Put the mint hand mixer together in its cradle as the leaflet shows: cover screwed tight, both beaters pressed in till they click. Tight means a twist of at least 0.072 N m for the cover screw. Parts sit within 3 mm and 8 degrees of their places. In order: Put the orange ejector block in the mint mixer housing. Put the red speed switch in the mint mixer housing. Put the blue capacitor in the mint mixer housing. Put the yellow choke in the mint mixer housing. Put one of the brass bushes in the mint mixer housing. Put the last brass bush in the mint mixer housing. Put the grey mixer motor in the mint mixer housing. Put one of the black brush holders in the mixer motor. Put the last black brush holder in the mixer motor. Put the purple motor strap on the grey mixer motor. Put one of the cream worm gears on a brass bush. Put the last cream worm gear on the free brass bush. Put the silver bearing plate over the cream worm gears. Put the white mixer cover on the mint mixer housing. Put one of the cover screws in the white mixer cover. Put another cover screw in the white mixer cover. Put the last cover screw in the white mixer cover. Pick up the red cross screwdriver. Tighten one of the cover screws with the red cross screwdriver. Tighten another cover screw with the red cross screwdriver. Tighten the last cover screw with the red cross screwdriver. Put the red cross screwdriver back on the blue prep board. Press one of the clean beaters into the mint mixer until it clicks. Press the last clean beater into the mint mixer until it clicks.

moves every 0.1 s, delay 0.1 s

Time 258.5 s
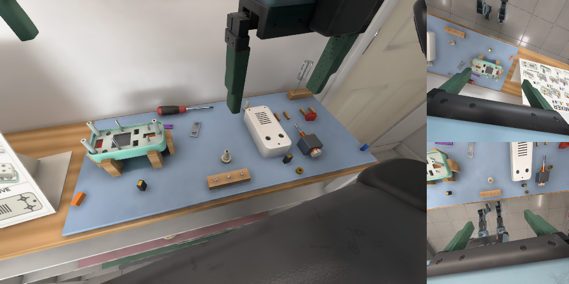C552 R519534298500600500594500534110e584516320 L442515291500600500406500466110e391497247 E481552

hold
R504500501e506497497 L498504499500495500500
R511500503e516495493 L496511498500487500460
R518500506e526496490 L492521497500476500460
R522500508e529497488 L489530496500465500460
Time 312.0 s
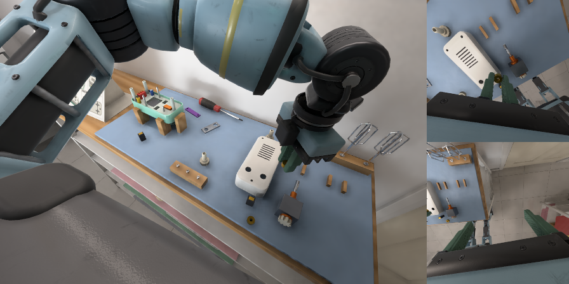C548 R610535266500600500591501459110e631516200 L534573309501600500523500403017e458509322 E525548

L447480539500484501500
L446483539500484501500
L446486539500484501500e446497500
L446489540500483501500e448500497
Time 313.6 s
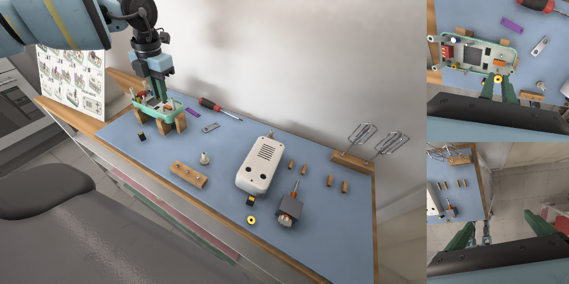C548 R610535266500600500591500459110e631516200 L459574363500600500586500449017e397520317 E525548

L501509500
hold
L500500500
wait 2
L500502499
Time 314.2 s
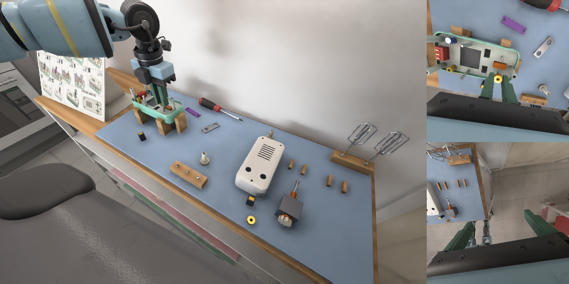C548 R610535266500600500591500459110e631516200 L459576364500600501586500448017e397521318 E525548

L499504499
L499505499
L500506499
L500506500
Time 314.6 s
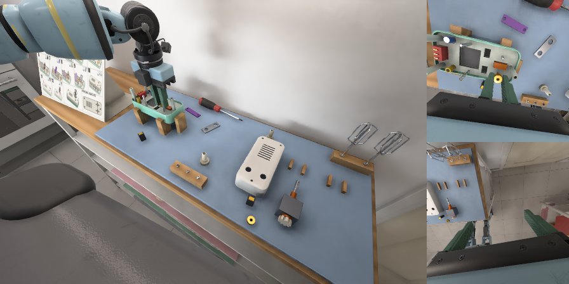C548 R610535266500600500591500459110e631516200 L459578363500600501586500448017e396522318 E525548

L500505500
L500505500
L500506500
L500506500
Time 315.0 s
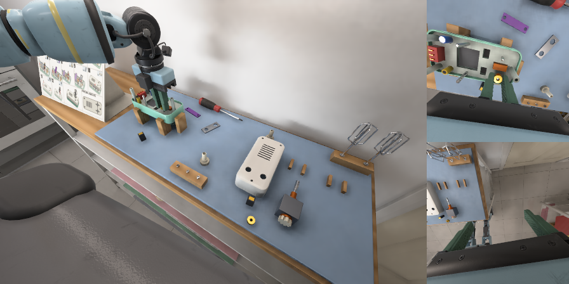C548 R610535266500600500591500459110e631516200 L459580363500600501586500448017e396523318 E525548

L500505500
L500505500
L500505500
hold
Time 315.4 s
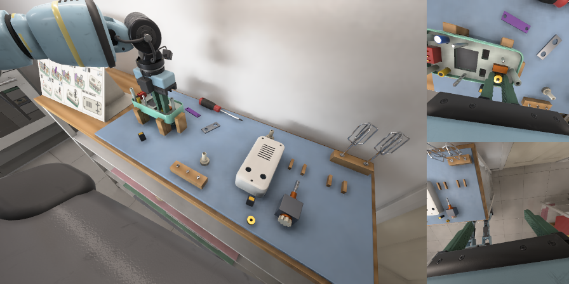C548 R610535266500600500591500459110e631516200 L459583363500600501586500448017e396524318 E525548

hold
L500501500499500500514
L500501500499500500506
hold
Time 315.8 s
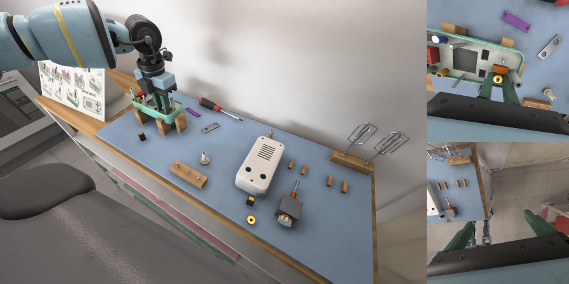C548 R610535266500600500591500459110e631516200 L459583363500600500586500449024e396524318 E525548

hold
L500499500
L500495500
L500488500
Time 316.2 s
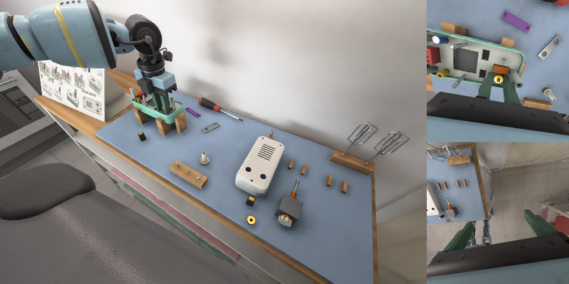C548 R610535266500600500591500459110e631516200 L459582363500600500586500448023e396524318 E525548

L500477500
L501468500501501500500
L505468496500504500500e503486497
L509473490500509500509
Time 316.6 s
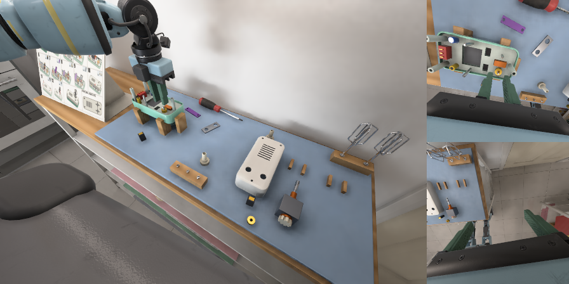C548 R610535266500600500591500459110e631516200 L459571362500600500584500446023e397519317 E525548

L517481478500519500500
L527489466500528500500
L535496456499537500500
L540501450499543500500e515492505
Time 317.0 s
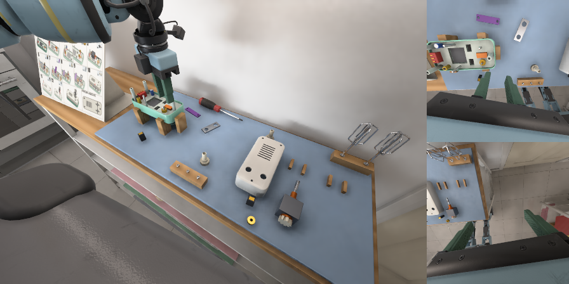C548 R610535266500600500591500459110e631516200 L470565349500600500557500418032e400516318 E525548

L542506447500545500500e522491507
L542509447500545499500e527493509
L541513447499545499500e532496511
L541515447499544500500e539497512
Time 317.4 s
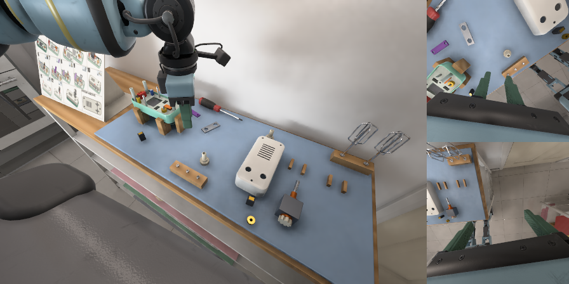C548 R610535266500600500591500459110e631516200 L488569326500600501492501400032e411513322 E525548

L541517448499544500500e546500512
L541519449499544499500e550501510
L540521450499543499500
L539524450499542499500
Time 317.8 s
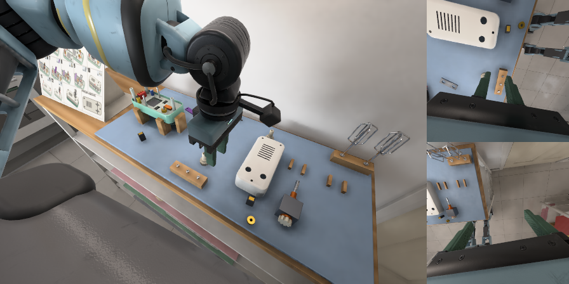C548 R610535266500600500591500459110e631516200 L506577304499600501433500426032e433513326 E525548

L537527454499539499500
L533529459499535499500e554513498
L525530469500526499500
L516528479500517499500
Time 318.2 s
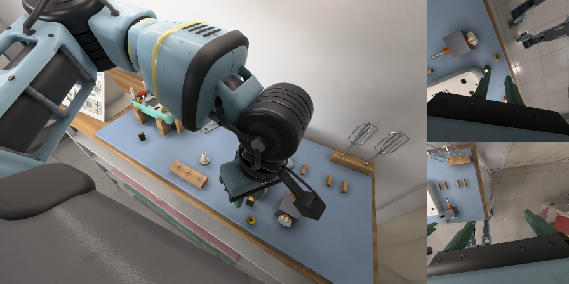C548 R610535266500600500591500459110e631516200 L520589287500600500405500469032e455519326 E525548

L508524490499509500500
L502518497
L500510500
hold
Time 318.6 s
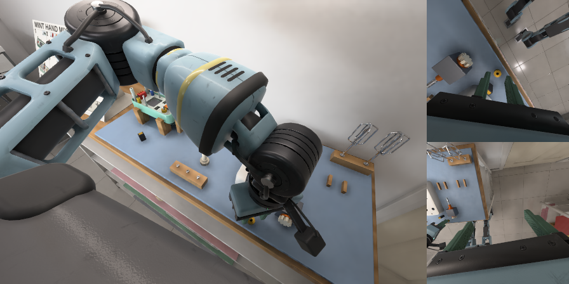C548 R610535266500600500591500459110e631516200 L522597284499600500403499476032e460524326 E525548

hold
hold
L501506501501500499500
L501512501
L500513500
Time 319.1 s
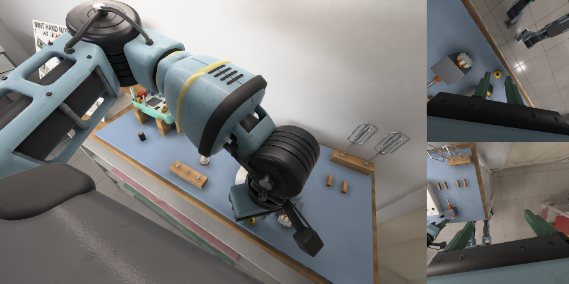C548 R610535266500600500591500459110e631516200 L522599284500600500403500476032e461525326 E525548

L500511500
L500507500
hold
hold
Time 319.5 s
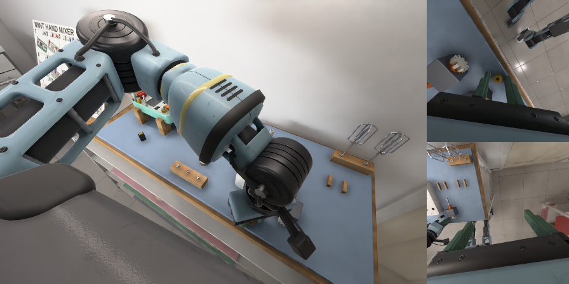C548 R610535266500600500591500459110e631516200 L522603284500600501403500476032e461527327 E525548

L500500499500500500482
hold
hold
hold
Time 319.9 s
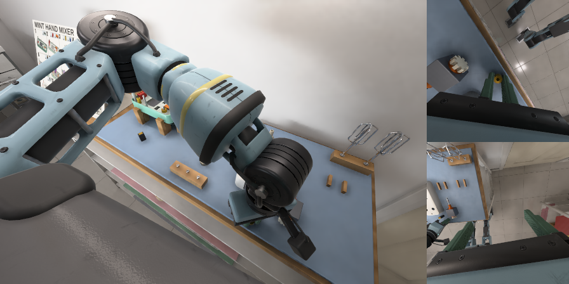C548 R610535266500600500591500459110e631516200 L522603284500600501403500476016e461527327 E525548

hold
L500500500500500500497
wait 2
L500493501
L499486502500498500500
L495476508500494500500
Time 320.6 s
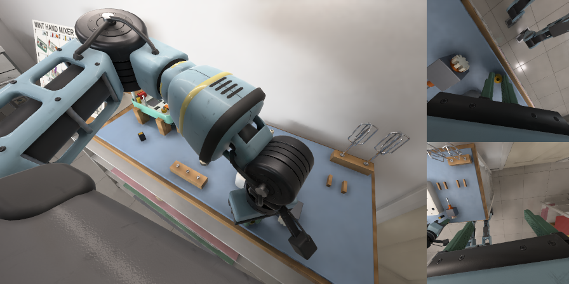C548 R610535266500600500591500459110e631516200 L522600284500600501403501475016e460525327 E525548

L490468516500488500500e476479501
L483464528500479500500
L476464538500471500500
L471467545500466500500
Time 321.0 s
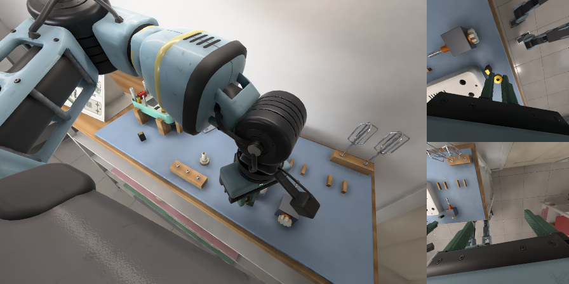C548 R610535266500600500591501459110e631516200 L515585296501600501415501448016e445517327 E525548

L468471548500463501500
L467475551500461501500e451490494
L467478552500460500500e454493492
L467480552500461500500e460496491
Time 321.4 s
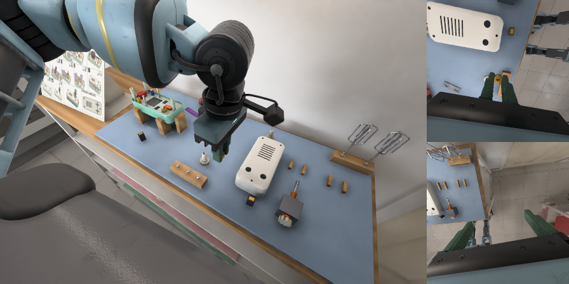C548 R610535266500600500591500459110e631516200 L501573317501600500457501410016e423513325 E525548

L465482553500460501500
L465484554501459501500
L466486554501459501500
L465490554500459501500
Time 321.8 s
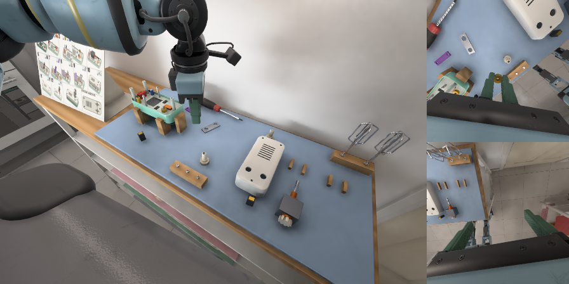C548 R610535266500600500591500459110e631516200 L485566340500600500517500401016e410514321 E525548

L465492555501459500500e486501495
L466496553501460501500e491500496
L469500549501463501500e496502499
L474506541501469501500e499506502
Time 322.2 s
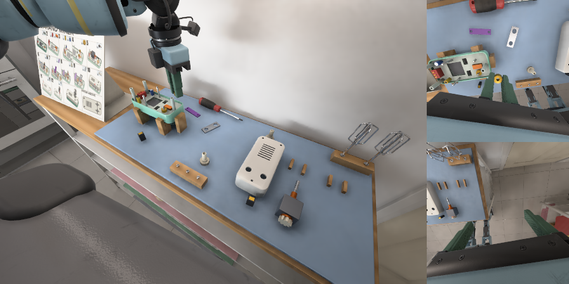C548 R610535266500600500591500459110e631516200 L470564362500600500570500428016e406515320 E525548

L480511532501476500500e500505502
L487520520501486500500
L494524510501493500500
L498523503
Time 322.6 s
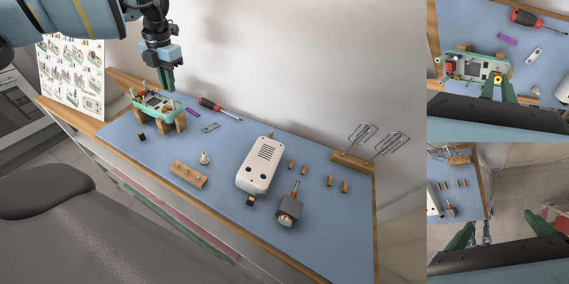C548 R610535266500600500591500459110e631516200 L464571372501600500585500448016e405518321 E525548

L501517500
L501509500
hold
hold
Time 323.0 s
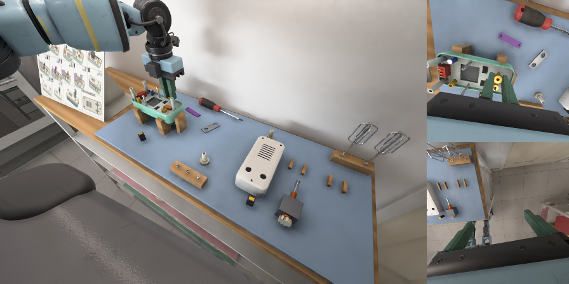C548 R610535266500600500591500459110e631516200 L464576372501600501586500448016e405520322 E525548

hold
L501501499
L502503499
L501505499
L501505499
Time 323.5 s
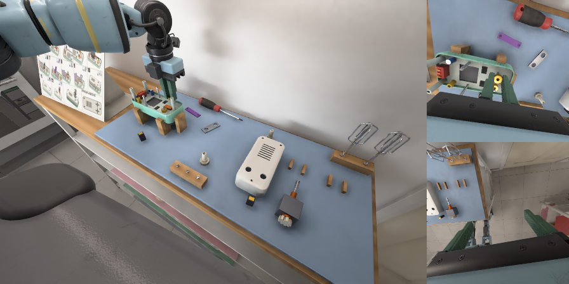C548 R610535266500600500591500459110e631516200 L464577372501600501586500448016e405521322 E525548

L500505500
L500505500
L500506500
L500506500
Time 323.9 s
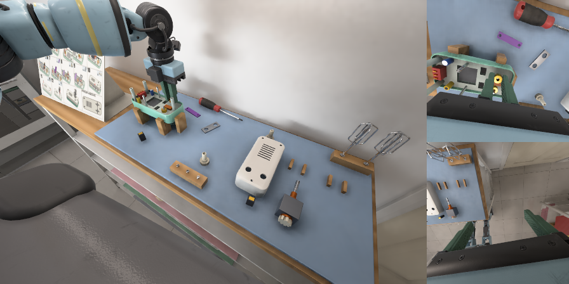C548 R610535266500600500591500459110e631516200 L464579372501600501586500448016e405521322 E525548

L500505500
L500505500
L500505500
L500505500
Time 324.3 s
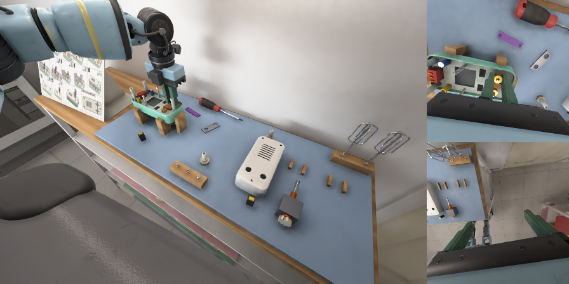C548 R610535266500600500591500459110e631516200 L464582372500600501586500448016e405522322 E525548

L500504500
hold
hold
L500500500500500500507
hold
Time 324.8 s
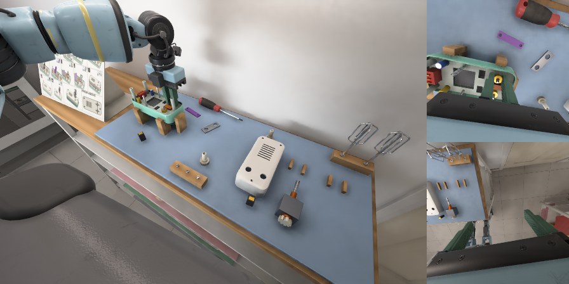C548 R610535266500600500591500459110e631516200 L464583372501600501586500448016e405523322 E525548

hold
hold
L500499500
L500494500
L500486500
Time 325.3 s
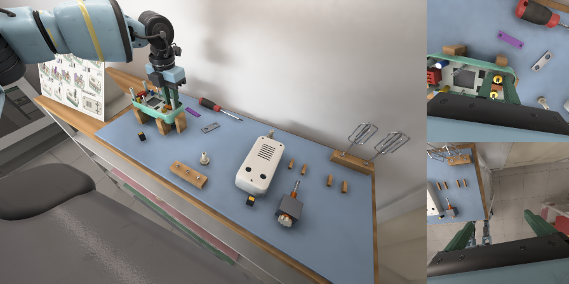C548 R610535266500600500591500459110e631516200 L464582372500600501586500448023e405522322 E525548

L500475500
L501468500
L504469496e505484497
L510474490500500501535
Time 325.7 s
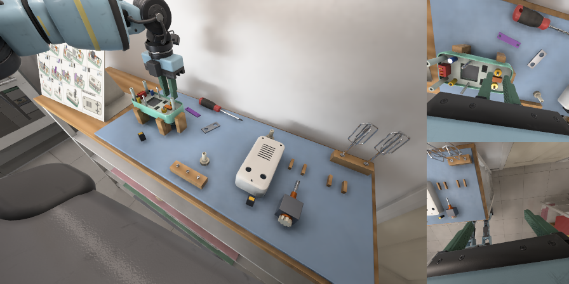C548 R610535266500600500591500459110e631516200 L465571372501600501586500448023e405518321 E525548

L521480480
L531486470
L540492462499500500500
L545497457
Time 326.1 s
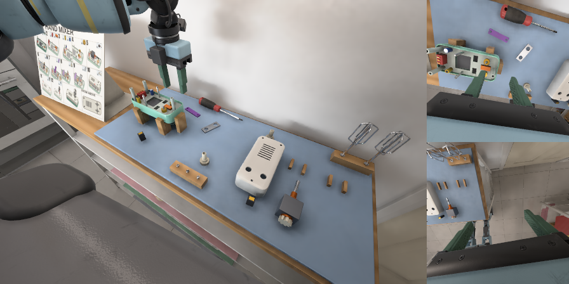C548 R610535266500600500591500459110e631516200 L475563361500600501586501448058e410512321 E525548

L547501454e525488503
L547503454e529486502
L548505454e534487502
L548507454499501499500e539490502
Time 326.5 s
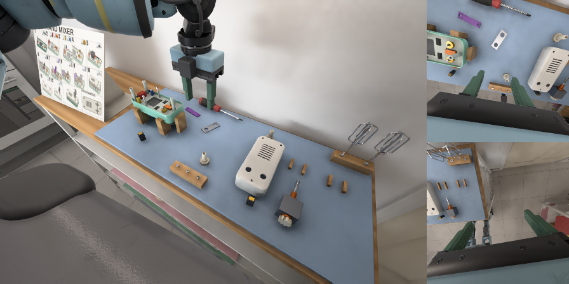C548 R610535266500600500591500459110e631516200 L496564342500600501586501448058e423507322 E525548

L547509455
L546511454
L546513455500500500500
L546514456
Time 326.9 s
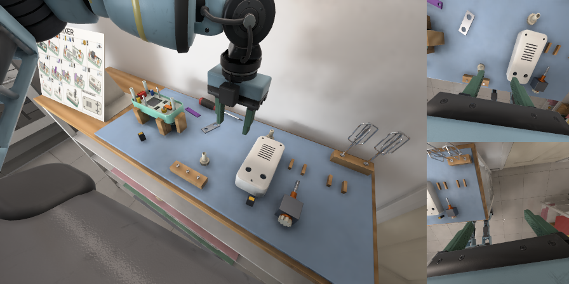C548 R610535266500600500591500459110e631516200 L516568322500600500585500448058e442505322 E525548

L546517456e551499491
L544519457e551501488
L540521461e547506488
L535523465e543510488
